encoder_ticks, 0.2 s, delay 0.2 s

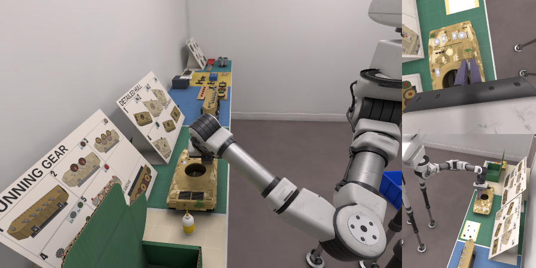R joints -65 69 73 109 80 88 46, 706 -12 81, 2 -56 -83, -100 -2 -1, 8. Torso joints 529. Camera 658 581 528, 10 -86 -50, -99 -9 -4
1310,2838,2883,3287,2957,3055,2575,8,529

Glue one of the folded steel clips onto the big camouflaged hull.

1313,2843,2879,3288,2953,3056,2571,23,529
